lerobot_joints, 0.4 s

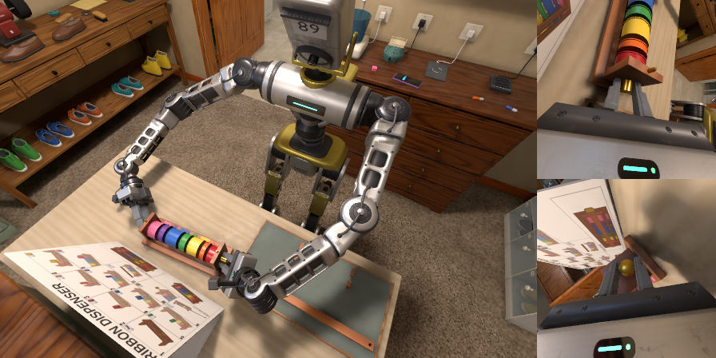R joints 33 56 -42 62 -37 55 15, 547 -339 46, 56 76 -33, -47 -4 -88, 27. L joints 74 7 -92 38 -43 72 -58, 526 -42 51, -27 -73 -63, -88 -8 47, 21. Torso joints 448. Base. Camera 688 178 799, -53 -27 -81, -47 88 1
{"right_j1.pos": 32.9, "right_j2.pos": 56.2, "right_j3.pos": -41.6, "right_j4.pos": 62.3, "right_j5.pos": -36.8, "right_j6.pos": 54.6, "right_j7.pos": 15.2, "right_grip.pos": 24, "left_j1.pos": 73.9, "left_j2.pos": 7.3, "left_j3.pos": -91.9, "left_j4.pos": 37.9, "left_j5.pos": -43.2, "left_j6.pos": 71.7, "left_j7.pos": -58.1, "left_grip.pos": 19, "t1.pos": 448.1, "forward.pos": 0.0, "left.pos": 0.0, "turn_left.pos": 0.0}

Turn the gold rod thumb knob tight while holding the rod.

{"right_j1.pos": 46.1, "right_j2.pos": 56.4, "right_j3.pos": -53.8, "right_j4.pos": 59.1, "right_j5.pos": -47.5, "right_j6.pos": 60.9, "right_j7.pos": 39.7, "right_grip.pos": 17, "left_j1.pos": 78.1, "left_j2.pos": 21.2, "left_j3.pos": -99.1, "left_j4.pos": 72.2, "left_j5.pos": -61.0, "left_j6.pos": 39.5, "left_j7.pos": -53.1, "left_grip.pos": 11, "t1.pos": 447.9, "forward.pos": 0.0, "left.pos": 0.0, "turn_left.pos": 0.0}
